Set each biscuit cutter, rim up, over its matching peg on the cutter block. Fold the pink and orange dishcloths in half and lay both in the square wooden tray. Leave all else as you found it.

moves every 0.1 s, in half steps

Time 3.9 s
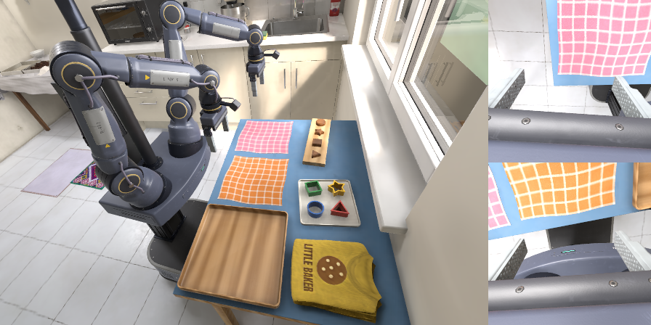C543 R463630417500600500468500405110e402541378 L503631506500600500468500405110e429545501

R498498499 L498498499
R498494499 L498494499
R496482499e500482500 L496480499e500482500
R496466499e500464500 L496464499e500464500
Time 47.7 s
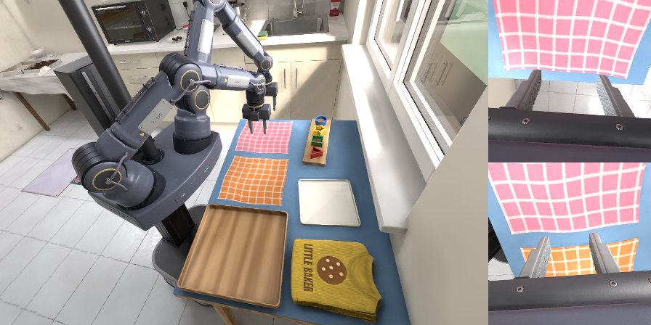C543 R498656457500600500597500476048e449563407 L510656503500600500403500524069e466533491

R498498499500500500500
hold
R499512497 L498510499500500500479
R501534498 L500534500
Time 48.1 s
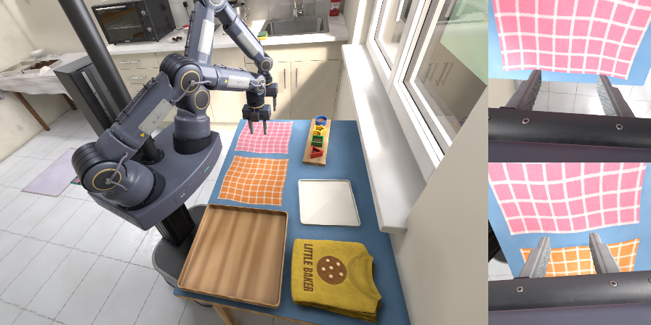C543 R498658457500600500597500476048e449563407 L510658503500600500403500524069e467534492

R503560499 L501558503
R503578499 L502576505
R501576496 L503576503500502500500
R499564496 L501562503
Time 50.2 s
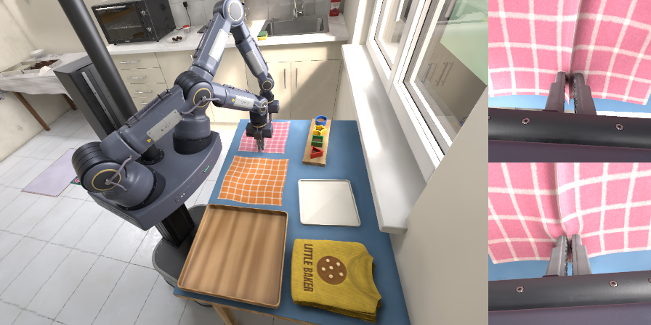C543 R499680457500600500597500475005e453577411 L511680504500600500403500525009e480549501

L496502501500500500495
L496502501500500500495
hold
R497504497499500502490
hold
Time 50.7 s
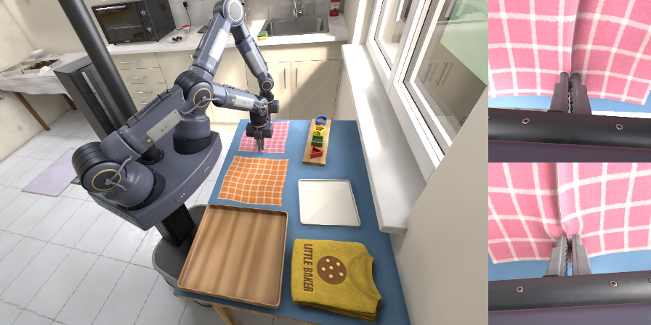C543 R499680457500600500597500475006e454577410 L511680504500600500403500525002e480549501

hold
hold
hold
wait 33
R497480497 L498478499
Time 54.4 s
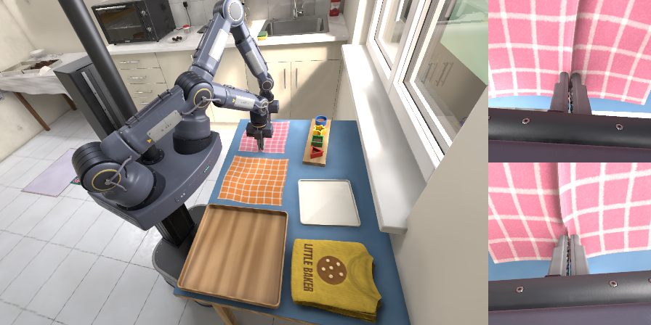C543 R499680457500600500597500475002e454578410 L511680504500600500403500525002e480549501

R497454497 L496452499
R498426499 L496426499
R496414501 L497414497
R497406501e478452496 L499406497
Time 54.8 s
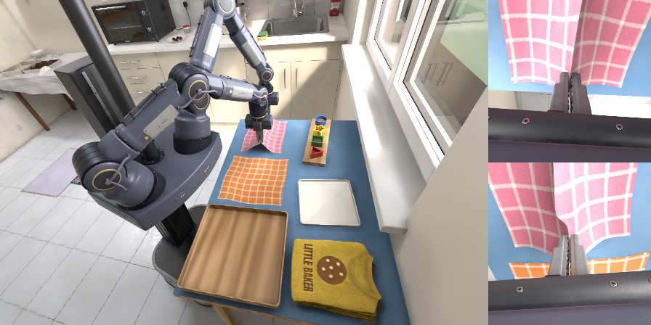C543 R499666457500600500597500475002e452569408 L511666504500600500403500525002e472539496

R497408501e478456496 L497408497
R498406499e483458489 L496408492
R498412487 L497412484
R500426460 L499426457
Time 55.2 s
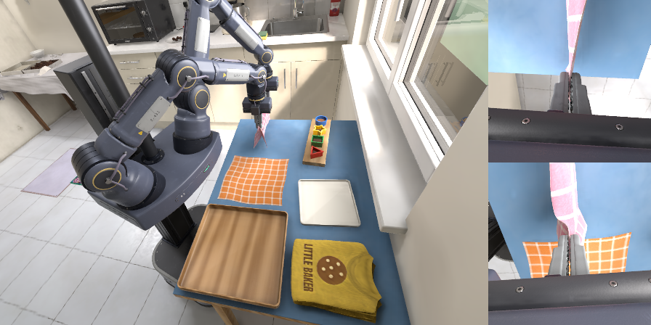C543 R499647457500600500597500476002e447559405 L511647502500600500403500525002e462529486

R497446431 L498446429
R499470408 L498470406
R498488395 L498488395
R499498391 L498498393
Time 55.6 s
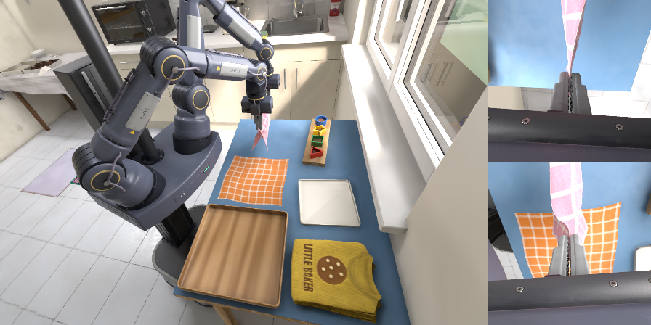C543 R499640439500600500597500476002e446547393 L511640484500600500403500525002e457524479

R499498391 L496500392500498500500
R498500393500498500500 L496500394
R498500393 L498498395
R498498395 L498498395
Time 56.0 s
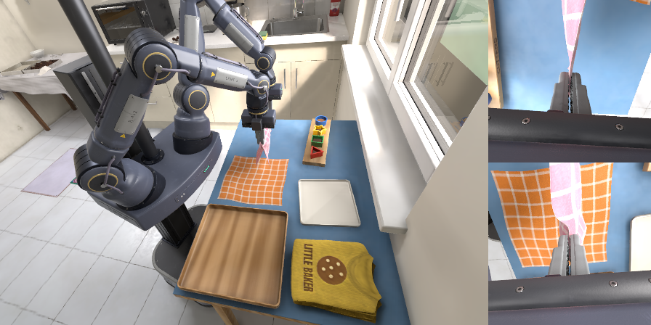C543 R500640416500600500597500476002e444540378 L511639462500600501403500524002e459524479

R496498392498500499500 L496500392
R496498392 L496500392e551524512
R498498395 L498498395498498499500
R498498395 L499498396
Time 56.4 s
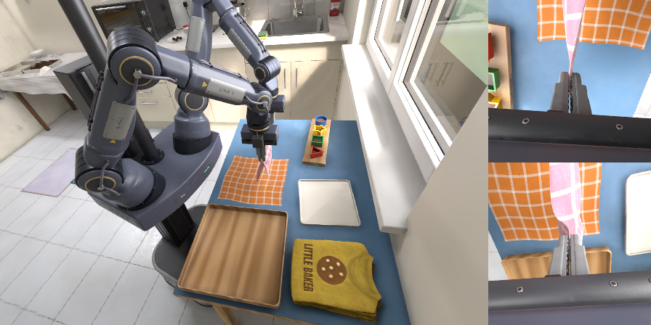C543 R500640393500600500597500477002e442536364 L511640439500600501403500524002e469529480

R499500391500498500500 L496498392
R499500391 L497500390
R498498393 L498500393500498500500
R498498393e487498455 L498498395
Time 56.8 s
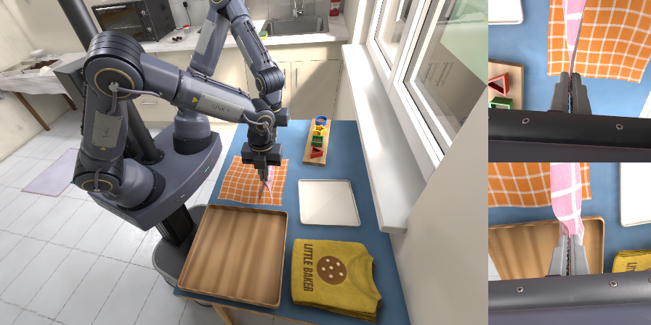C543 R500640370500600500597500477002e439535351 L511640416500600501403500523002e485535474

R496498392 L496498394
R496498394 L496498394
R497500390 L496498392
R499500391 L499500391498498499500
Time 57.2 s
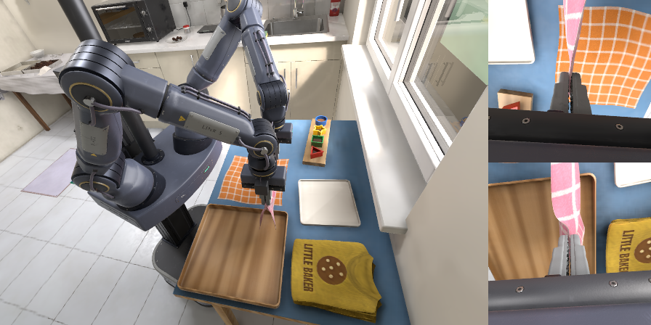C543 R500640347500600500597500477002e436535341 L511639394500600501403500523002e497541459

R499498396 L498500395e541536421
R498498393498498499500 L496498394
R498498395 L497498397
R498498393 L498498395
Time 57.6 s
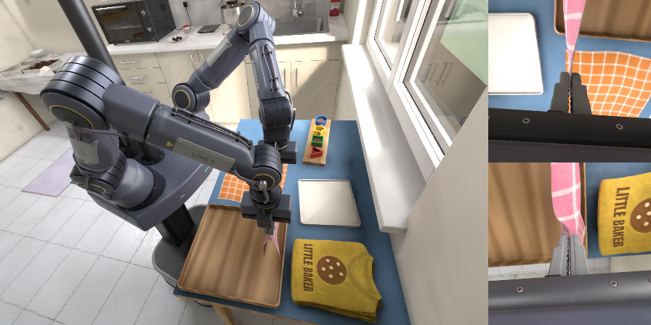C543 R500640324500600500598500478002e434538331 L510640371500600500402500522002e504549442

R498500399 L497498401
R499500421 L497500420
R500498442 L497500444
R498498471 L499498472
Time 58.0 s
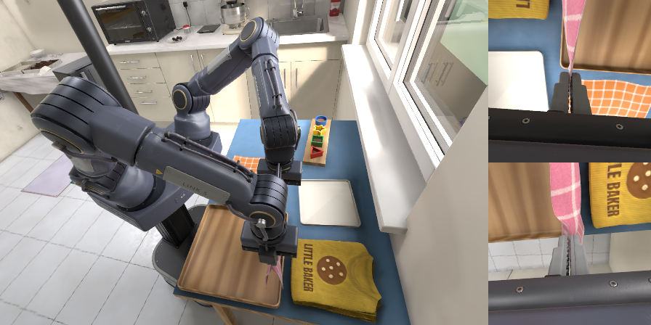C543 R500640307500600500598500478002e434542324 L510640353500600500402500522002e505554427

hold
R499498502
hold
hold
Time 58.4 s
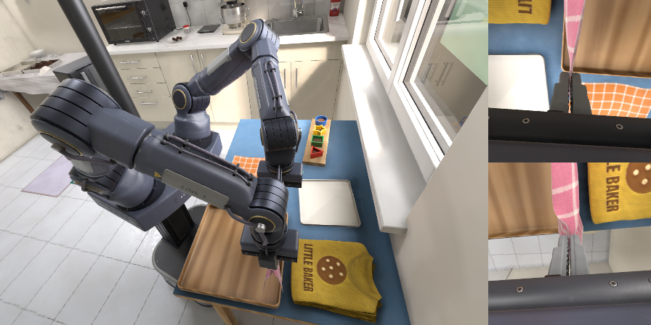C543 R500640305500600500598500478002e434542323 L510640352500600500402500522002e504555426

hold
hold
hold
L499500502
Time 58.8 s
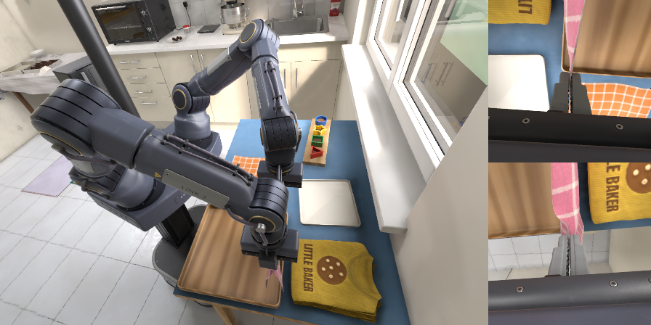C543 R500640305500600500598500478002e434542323 L510640352500600500402500522002e504555426

hold
hold
hold
hold
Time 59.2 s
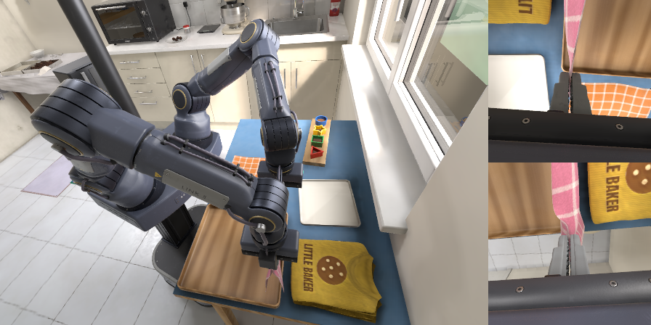C543 R500640305500600500598500478002e434542323 L510640352500600500402500522002e504555426

R498520499 L499520502
R496542499 L499542504
R487554500499498496500 L490552505499498496500e510520491
R477552504498498487500 L476552506498500489500
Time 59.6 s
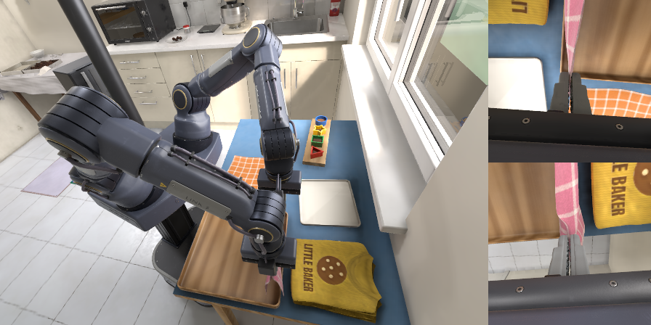C543 R499649305502600499598498479002e435544322 L509649353502600500402502521002e506557425

R463544508496500482500 L462546510496500482500
R456540510496502477500 L455540512496500477500
R458538510494500476500 L458536510494500476500
R459540508496500477500 L460540511495500479500
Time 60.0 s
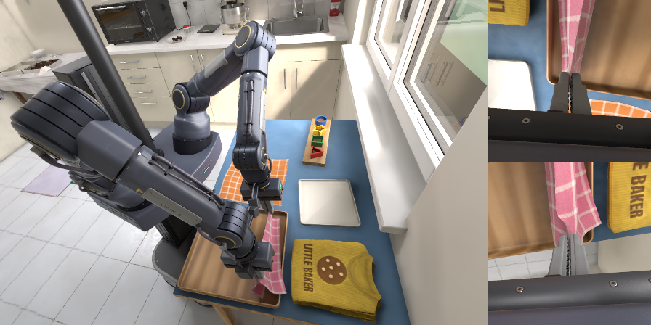C543 R490658307518598496596481479002e430541321 L501658354518598496404519521002e502554420

R463536508495500479500 L462538510495500479500
R463538508495500479500 L462538510495500479500
R464536510495500479500 L462536510495500479500e471504451
R462538510495500479500 L462538510495500479500
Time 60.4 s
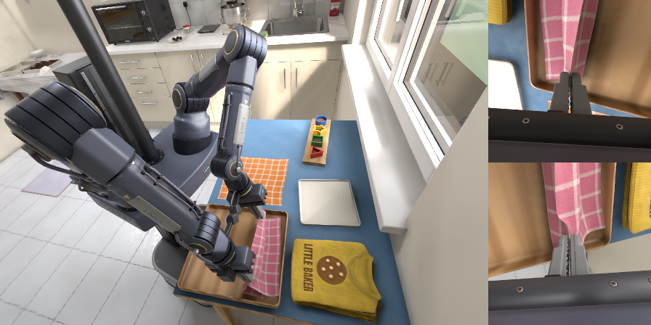C543 R482666309533594493592466480002e428541320 L493666356533594493408534520002e495553410

R464538510495500479500 L462538510495500479500
R465536509495500479500 L465536509497500480500
R468532507494500481500 L467532509496500482500
R472528507495500483500e523528485 L472528507495500483500
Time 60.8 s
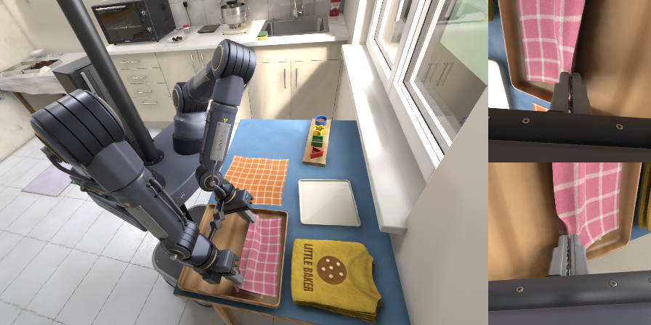C543 R475674310546588490586453481002e434544320 L486674358546588490414547519002e487556398

R483516507e512520485 L483516507
R493504502499500496500e503508492 L492504504499500496500
Re501502498
L499500502
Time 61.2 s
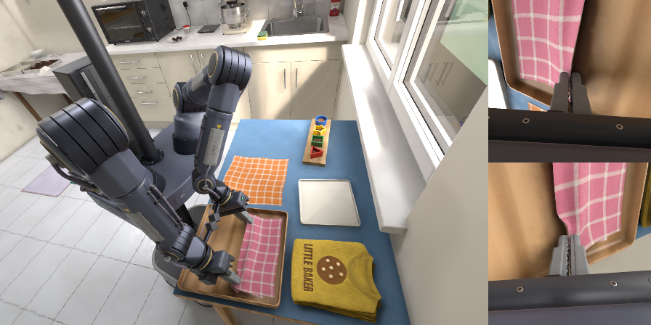C543 R474675311549587490585450482002e435547319 L484675358549587489416550519002e484558394

hold
R499500502500500500520 L501500503500500500520
hold
L499498502
hold
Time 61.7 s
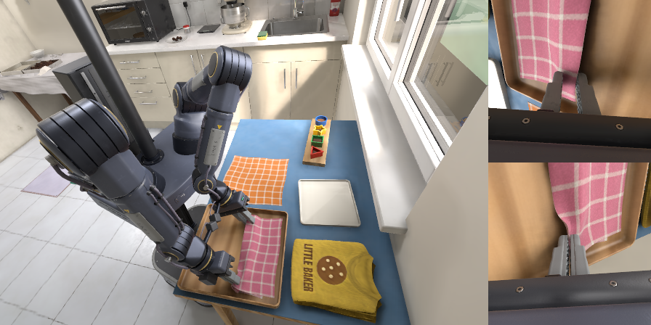C543 R474676311549587490585450482004e435547318 L485676358549587489416550519022e485558394

hold
hold
R497494503 L497496501
R487478506501500504500 L488480504501500504500
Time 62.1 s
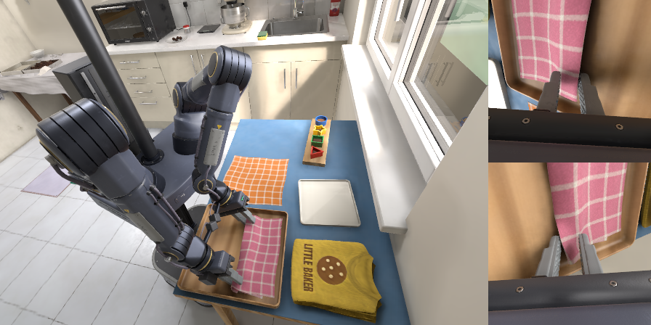C543 R474675311549587490585450482022e435547318 L484675358549587489416550519022e484558394

R476460508500500511500 L473460509502500511500
R465442519503500516500 L465442521505498517500
R464434534505500521500 L464434534505500521500
R482448562505502521500 L485450560503500520500
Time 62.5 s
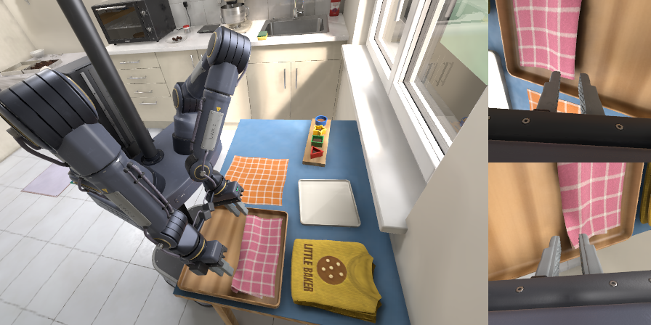C543 R467664314539592492589460480022e424535324 L478664362539592492410540520022e485548404

R506470589504502518500 L509472588504500518500
R521484606504500518500 L524486604504502518500e537470603
R523490608502500518500 L528490606505502517500e531474607
R523492606503502516500 L526492605505502517500e519476607
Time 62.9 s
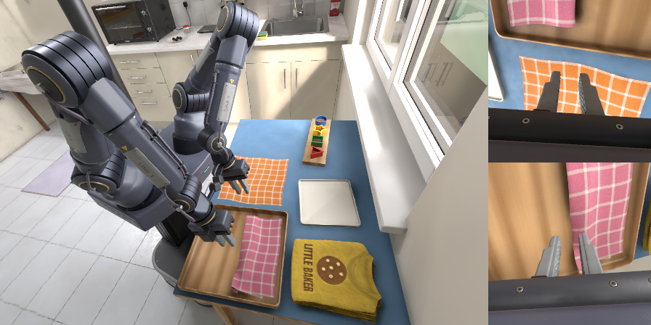C543 R470660334526596494594473479022e429530344 L482660382527596494406527522022e492541425

R524492609503502514500 L525490607505502517500e509474612
R524490609505502515500 L526490605503502514500e500476613
R523490606505502517500 L526492605503500514500
R523492606505502517500 L526492605505500517500
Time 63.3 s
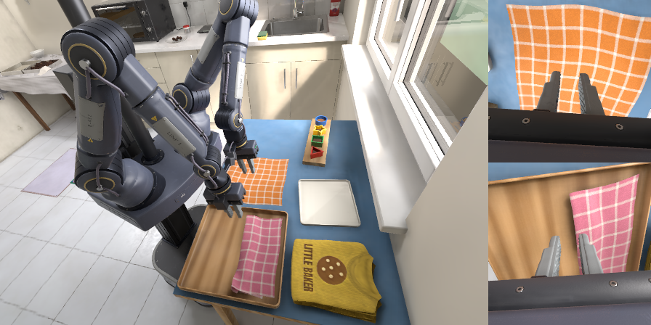C543 R475658357515599496596484476022e433530360 L487658404515599496404516524022e492536448

R525492607505502517500 L526492605505502517500
R524492604505500515500 L527492603505502515500
R522490599503500514500e516516550 L524492598505502515500
R516492580504502512500e514516543 L518492579504502512500
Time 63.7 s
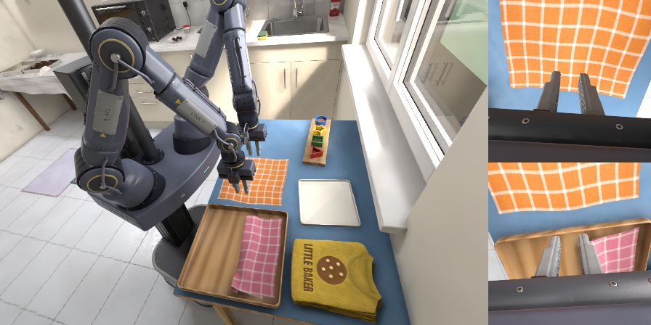C543 R481657379504600498597496475022e436533372 L493657426503600499403504524022e483532468

R511494557504502508500e512512526 L513494553504502508500
R505498527e507506509 L507494528
R500498506e502502501
hold
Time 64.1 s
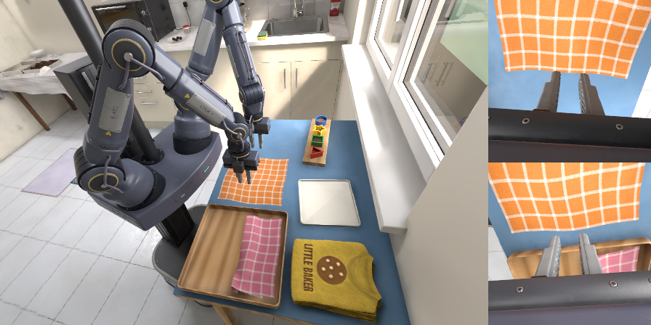C543 R483656387500600500597500474022e438534375 L495656433500600500403500525022e480532473

hold
hold
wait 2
R497500497 L497500497
hold
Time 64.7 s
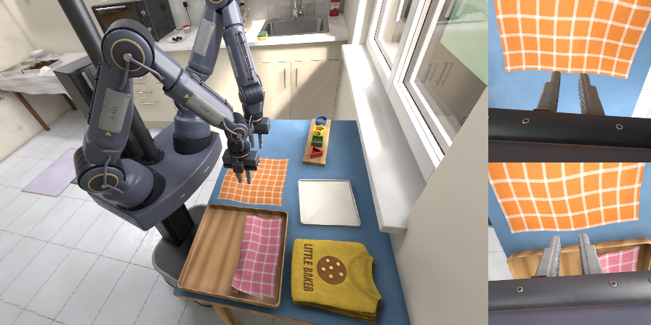C543 R483656387500600500597500474022e438534375 L495656433500600500403500525022e480532473

hold
R498498499
hold
R500512500500500500526 L499510502500500500526
R502534501 L501534504
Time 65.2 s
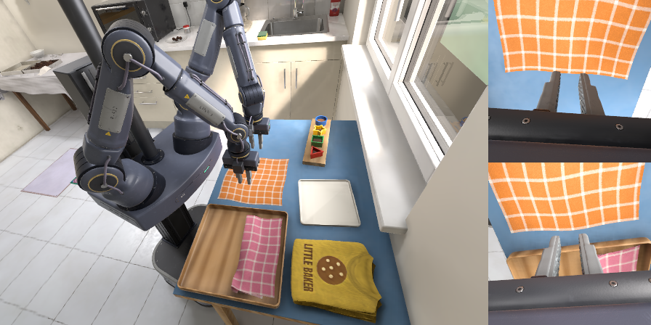C543 R483657387500600500597500474022e438535375 L495657433500600500403500525022e481532473

R504558501500498500500 L502558507
R506576502 L502576507
R504578501 L500576506
R500564500 L499562504
